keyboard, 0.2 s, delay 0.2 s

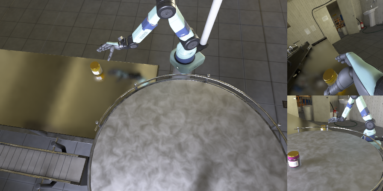R -343 1061 842, -66 43 -61, -69 -5 72, 96, tips 15 -13 123, 21 106 124, 4 106 125, -13 107 122, -28 104 102. Camera 1223, -4 90 43, 100 5 0

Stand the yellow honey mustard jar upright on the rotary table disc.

> a2 f14 k1 e2
